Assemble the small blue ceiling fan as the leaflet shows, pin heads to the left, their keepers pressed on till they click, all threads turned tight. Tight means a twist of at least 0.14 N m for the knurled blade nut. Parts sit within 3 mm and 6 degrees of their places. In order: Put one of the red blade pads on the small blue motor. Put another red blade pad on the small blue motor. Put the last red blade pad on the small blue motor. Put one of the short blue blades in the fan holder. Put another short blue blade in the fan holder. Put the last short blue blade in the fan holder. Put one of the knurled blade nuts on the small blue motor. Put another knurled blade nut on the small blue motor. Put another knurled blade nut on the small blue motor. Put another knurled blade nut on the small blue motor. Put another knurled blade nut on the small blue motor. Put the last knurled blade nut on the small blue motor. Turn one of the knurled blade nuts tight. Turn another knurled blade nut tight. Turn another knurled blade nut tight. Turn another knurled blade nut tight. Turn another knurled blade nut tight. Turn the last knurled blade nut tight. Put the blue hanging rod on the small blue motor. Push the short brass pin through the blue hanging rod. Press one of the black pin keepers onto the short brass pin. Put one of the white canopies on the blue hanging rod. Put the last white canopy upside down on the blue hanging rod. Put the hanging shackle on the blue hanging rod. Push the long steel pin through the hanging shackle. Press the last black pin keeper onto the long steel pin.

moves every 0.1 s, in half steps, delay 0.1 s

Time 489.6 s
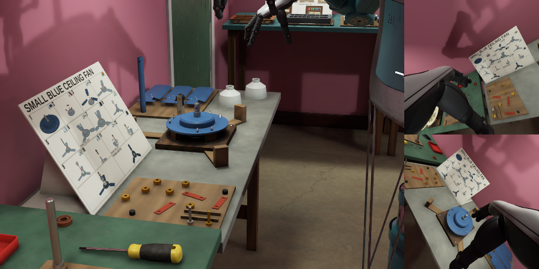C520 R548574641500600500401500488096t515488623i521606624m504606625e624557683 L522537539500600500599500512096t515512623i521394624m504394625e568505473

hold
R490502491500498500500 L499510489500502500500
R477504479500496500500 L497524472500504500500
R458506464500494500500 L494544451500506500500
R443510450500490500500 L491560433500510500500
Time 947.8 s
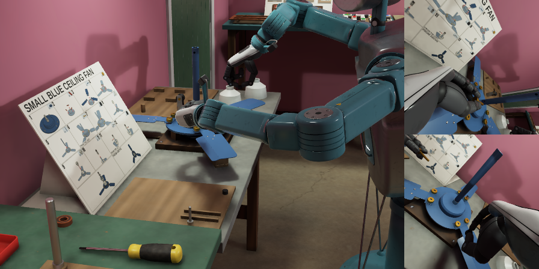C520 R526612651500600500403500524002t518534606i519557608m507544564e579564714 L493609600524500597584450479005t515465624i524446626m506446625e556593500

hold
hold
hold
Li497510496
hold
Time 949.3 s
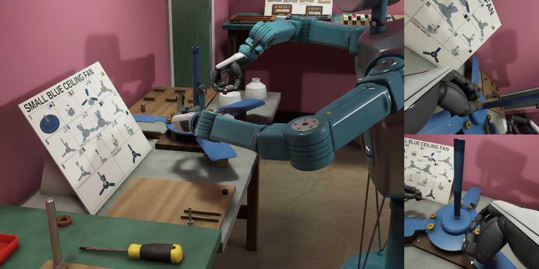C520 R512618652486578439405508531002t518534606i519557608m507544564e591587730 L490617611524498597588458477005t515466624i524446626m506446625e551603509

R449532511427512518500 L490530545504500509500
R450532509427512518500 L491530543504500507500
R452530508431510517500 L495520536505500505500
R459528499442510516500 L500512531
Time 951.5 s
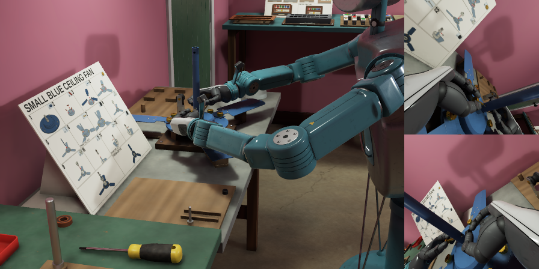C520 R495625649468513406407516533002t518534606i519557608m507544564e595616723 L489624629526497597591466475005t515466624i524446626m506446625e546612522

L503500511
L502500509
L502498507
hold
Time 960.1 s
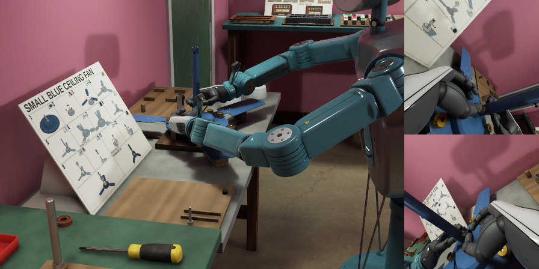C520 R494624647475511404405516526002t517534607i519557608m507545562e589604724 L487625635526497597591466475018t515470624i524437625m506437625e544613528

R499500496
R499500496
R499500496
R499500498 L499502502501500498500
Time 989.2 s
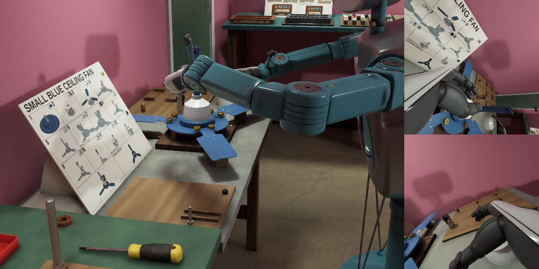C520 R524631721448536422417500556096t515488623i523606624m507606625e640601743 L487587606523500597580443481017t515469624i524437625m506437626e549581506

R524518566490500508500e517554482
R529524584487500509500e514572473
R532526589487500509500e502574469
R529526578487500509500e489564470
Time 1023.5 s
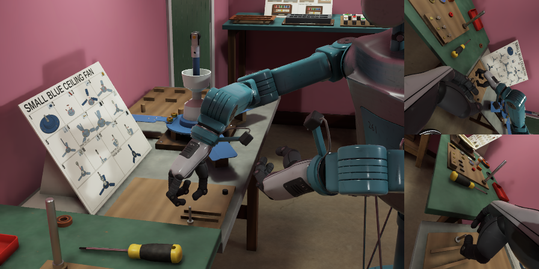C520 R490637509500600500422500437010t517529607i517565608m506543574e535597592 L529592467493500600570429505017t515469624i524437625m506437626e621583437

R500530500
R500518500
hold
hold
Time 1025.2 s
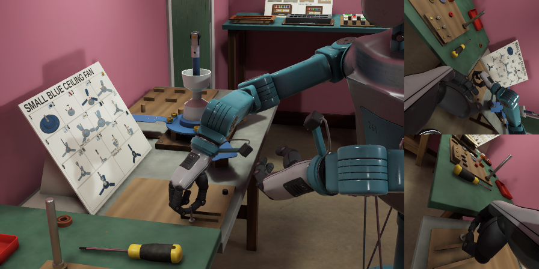C520 R489642509500600500422500437000t518535605i520552608m506543572e535599592 L529592467493500600570429504017t515469624i524437625m506437626e621583437

R500492500m500500497
R500486500m500500497
R500480500m500500497
R500474500
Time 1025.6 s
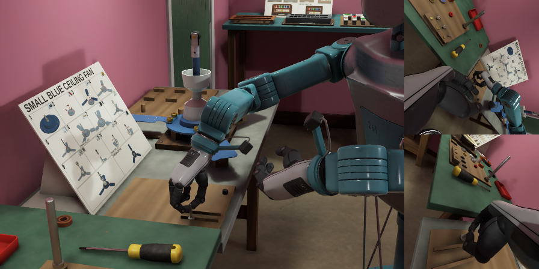C520 R489639509500600500422500437000t517536606i519552608m507543568e535598592 L529592467493500600570429504017t515469624i524437625m506437626e621583437

R500470500m500500497
R500472500
R501478498m500500497
hold
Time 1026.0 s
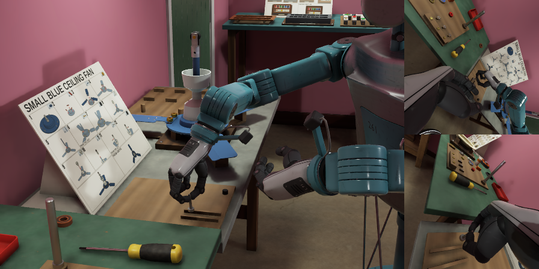C520 R489634509500600500422500437000t517536606i519552608m507544565e535595592 L529592467493500600570429504017t515469624i524437625m506437626e621583437

R500498500
Rm500501499
hold
R499494502499502498500 L497500505t500505500i500496500m500496500
R501482504496508493500 L490502516499500502500
R501472511490518483500 L483504524499500504500
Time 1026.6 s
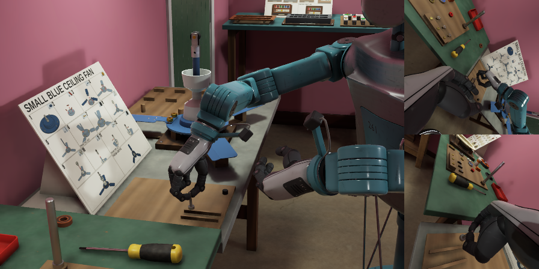C520 R489632509502600499421501438000t517536606i519552608m507544563e534594592 L529592468493500600571429505021t515471624i524435625m506435626e620584437

R502468517481530470500 L480506530500500506500
R502466523475540462500 L476506535500500506500i500499500
R505466528472546457500e486502536 L472508544500500508500
R507466529468546456500e486508544 L466508549500500508500
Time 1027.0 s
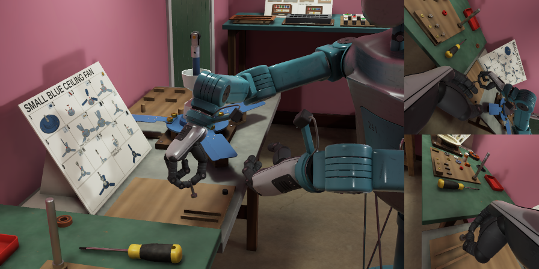C520 R491625513522596482410513458000t517536606i519552608m507544563e532594597 L524593475494500600574432504026t515474624i524433625m506433626e617585438

R506466531466546458500 L464508548500500508500
R506468531465546460500 L466510551498500508500
R507468529463546461500 L465510553499498510500
R511468528460546463500 L463508552499498510500
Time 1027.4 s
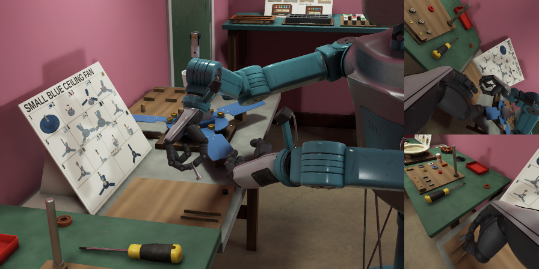C520 R493617518537578449407534484000t517536606i519552608m507544563e530600608 L516595486494500600578437505026t515474624i524433625m506433626e611587441

R513468528459546466500 L463508552500500508500
R513470528459546468500 L465508553500500508500
R513470528457546468500 L466510551499500510500
R514470526454546469500 L466508549500500508500
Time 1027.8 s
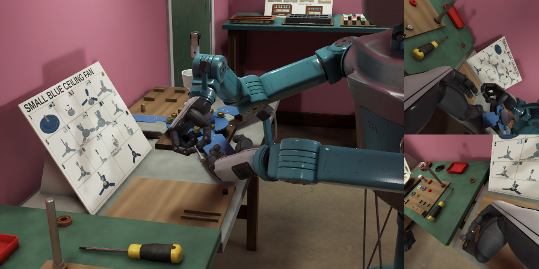C520 R495609523530548418416554502000t517536606i519552608m507544563e532612619 L509597497494500600582443505026t515474624i524433625m506433626e604590445

R514470524453546473500 L469508548500498508500
R516472519456542478500e526554526 L472508542498498508500
R515476506461536481500 L477506533498500506500
R509484490473526486500 L481504526501500504500
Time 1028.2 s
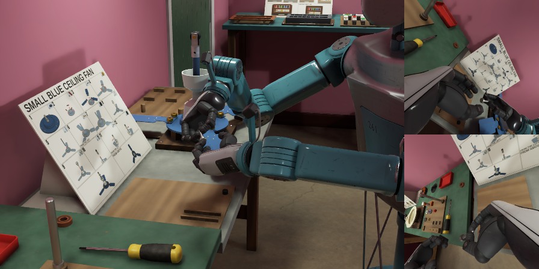C520 R497602527506515401429570506000t517536606i519552608m507544563e538623624 L502598506494500600585448506026t515474624i524433625m506433626e598592449

R507492473 L484504523501500504500
R504498470496502499500 L490502516
hold
L499500502
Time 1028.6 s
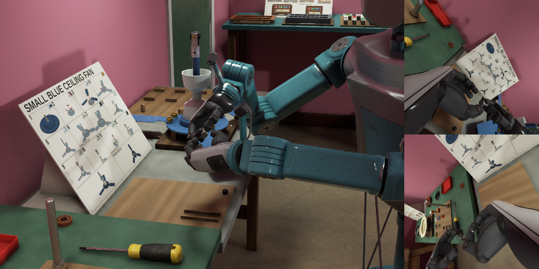C520 R498600522498505400433574505000t517536606i519552608m507544563e539625620 L499599511494500600586450505026t515474624i524433625m506433626e595593451

R500500500 L500500500
hold
L498500506
L500500516498500499500
L500500525496500501500
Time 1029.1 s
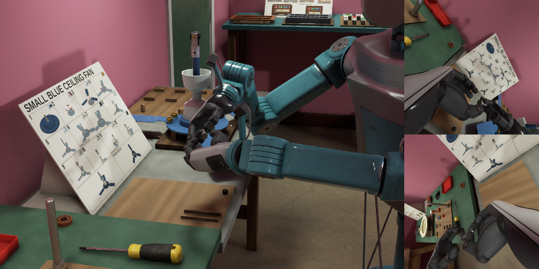C520 R498600522498506400433574505000t517536606i519552608m507544563e539625620 L499599512494500600586450505026t515474624i524433625m506433626e595593451

L500500523
L500500516
hold
hold
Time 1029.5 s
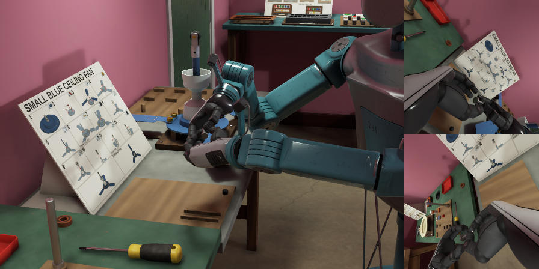C520 R498600522498506400433574505000t517536606i519552608m507544563e539625620 L499599516494502600587450506026t515474624i524433625m506433626e594592451

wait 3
L499500502
hold
hold
Rt502504498
hold
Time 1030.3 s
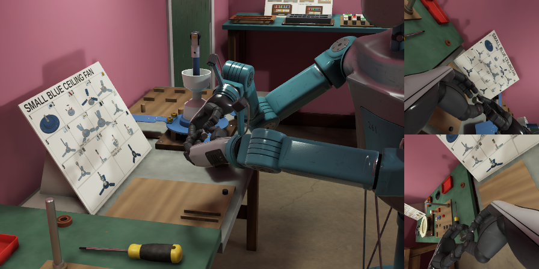C520 R498600522498506400433574505000t517536606i519552608m507544563e539625620 L499599516494502600587450506026t515474624i524433625m506433626e594592451

Lt500498500i500502500m500503500
Lt500495500i500505500m500506500
Li500505500
Lt500496500i500505500m500506500
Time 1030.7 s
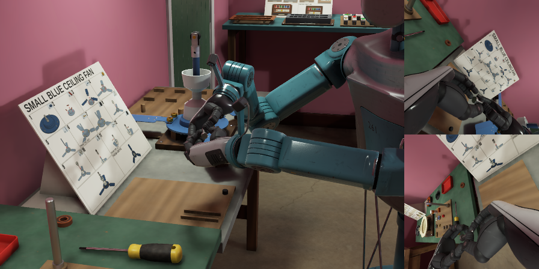C520 R498600522498506400433574505000t518536606i519552608m507544563e539625620 L499599516494502600587450506019t515471624i524436625m506437626e594592451

Lt500496500i500505500m500506500
Lt500496500i500505500m500506500
Lt500496500i500506500m500506499
Lt500501500i500506500m500501499
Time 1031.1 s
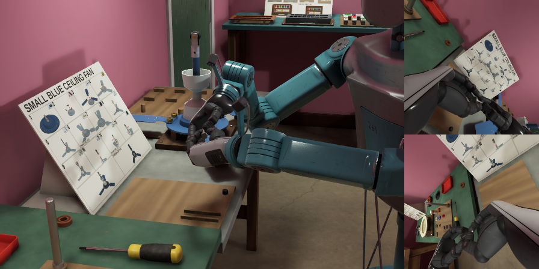C520 R498600522498506400433574505000t518536606i519552608m507544563e539625620 L499599516494502600587450506009t515467625i524442626m506443626e594592451

Li500506500
Lt500496499i499501499m500503499
Lt500489497i499502498m500505498
Lt501487497i499502498m500506498
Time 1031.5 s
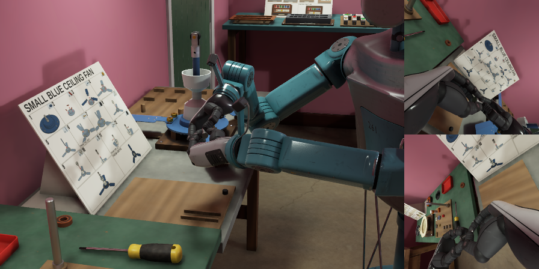C520 R498600522498506400433574505000t518536606i519552608m507544563e539625620 L499599516494502600586450506007t515467625i524445626m507444625e594592452

Lt501489497i499504499
hold
Li498505498
Lm499506497
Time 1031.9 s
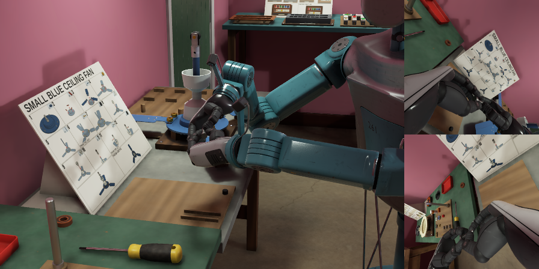C520 R498600522498506400433574505000t518536606i519552608m507544563e539625620 L499599516494502600586450506006t516465624i524445626m507444626e594592451

hold
Rt500503499
Rt500501499i500498499
Rt500499500i500501500
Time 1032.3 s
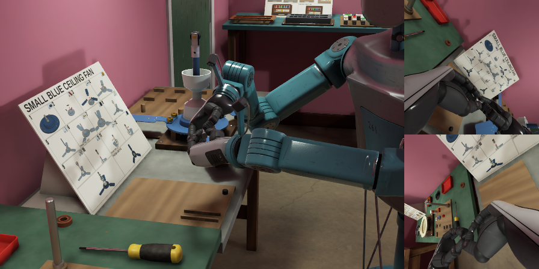C520 R498600522498506400433574505000t518536606i519552608m507544563e539625620 L499599516494502600587450506006t516465624i524445625m506445625e594592451

Rt500499500
Rt501498500i500502500
Rt500497500i499502500
Rt500495500i499506499m500500501
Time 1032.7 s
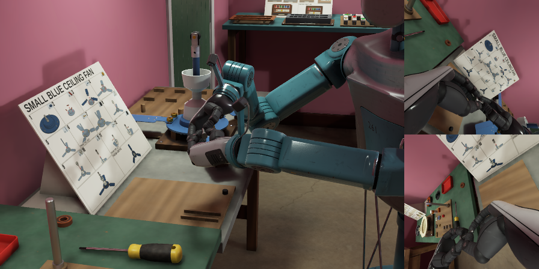C520 R498600522498506400433574505001t519534606i519554609m507544563e539625620 L499599516494502600587450506006t516465624i523445625m506445625e594592451

Rt499491500i499513499m500499505
Rt499493501m500500506
Rt499497500i499507500m500500506
R499500502m500500506 L501500498
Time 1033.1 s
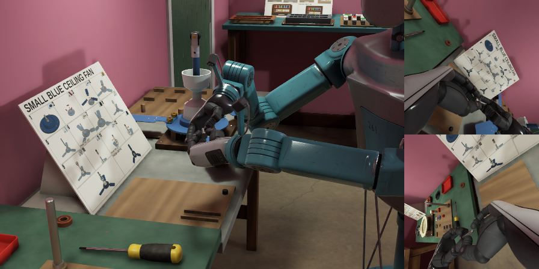C520 R498600522498506400433574505015t518525607i518567608m507544568e539625620 L499599516494502600586450506006t516465624i523445625m506445625e594592451

R501500519t500501500 L507500483
R502500540504498501500m500500503 L511500466
R505510543517486507500 L516500448
R506524533531472515500 L521500437
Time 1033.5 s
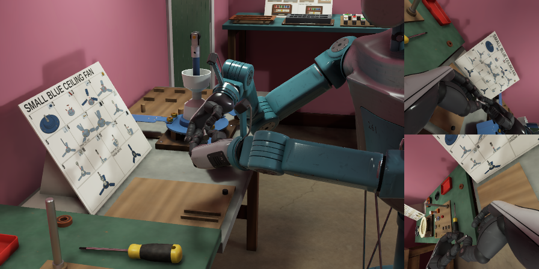C520 R498600527500508400432573506015t517526607i517567608m507544574e539624625 L500599511494502600586450506006t516465624i523445625m506445625e597593449

R506534522540464519500 L519500445e523496483
R509538519546462523500 L513500460
R510538517545460524500 L506498479500502500500t499490497
R511538513545460524500
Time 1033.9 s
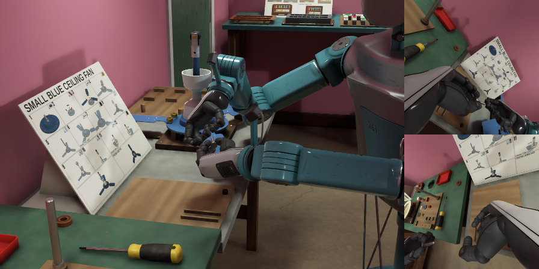C520 R501609533521539410420559507015t517526607i517568608m507544574e535617630 L504599501494502600587450506006t516465624i523445625m506445625e601592447

R511538511545460526500
R511538511544460530500
R511540511543460532500
R513540512543460532500 Lt501490497
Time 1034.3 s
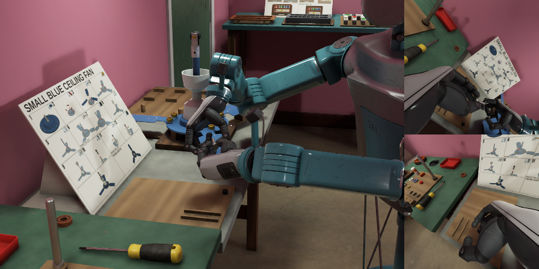C520 R504618536533570436409540497015t517526607i517568608m507544574e532610629 L504599500495502600586450506006t515465624i523445625m506444625e601592447

R515540512541460534500e490476497 Lt501489497
R518542511538460535500e492480500
R518542511536462536500
R518542511536462536500 Lt501488496
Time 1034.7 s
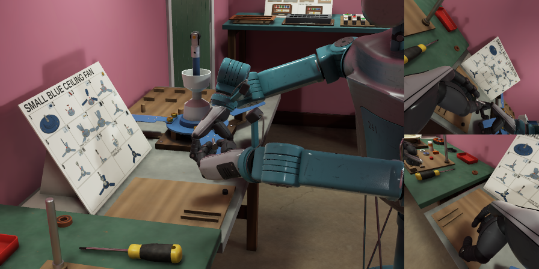C520 R507628540525592469404519478015t517526607i517568608m507544574e530606628 L504599500495502600586450506006t515465624i523445625m506444625e601593447

R518542511534462536500 Li499505498m500506497
R518542511532464535500
R514538508522474527500
R507532504511486513500
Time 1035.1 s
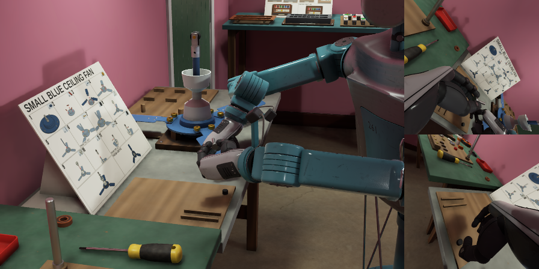C520 R510638544504600497410502456015t517526607i517568608m507544574e530606628 L504599500495502600586450506006t515465624i524445625m507444625e601593447

R503520503505494505500 Li499506498m499507497
Lt501488496
Lm499508497
hold
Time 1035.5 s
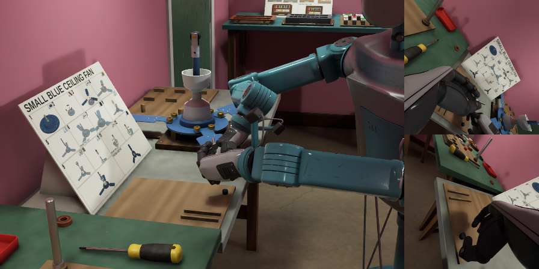C520 R510641544499600500412500452015t517526607i517568608m507544574e530607629 L504599500495502600586450506005t515465624i524445625m506444625e601593447

R500502500
R499516498
R499530498
R498532499
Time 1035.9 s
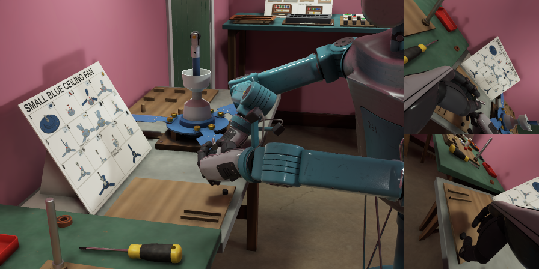C520 R510643544500600500412500452015t517526607i517568608m507544574e531609629 L504599500495502600586450506005t515465624i524445625m506445626e601593447

R500528500
R500518500
hold
hold
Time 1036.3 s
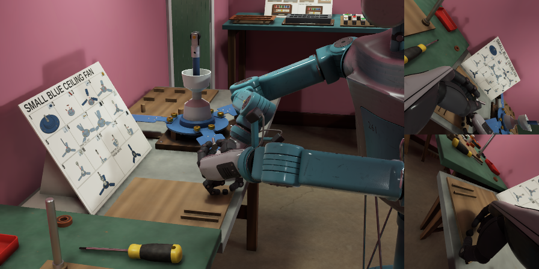C520 R510648544500600500412500452015t517526607i517568608m507544574e532611629 L504599500495502600586450506005t515465624i524445625m506445626e601593447

Rt500502500i500498500
Rt500505500i501495500
hold
Ri500495500
Rt500502500i500495500
Rt500502500i500495500
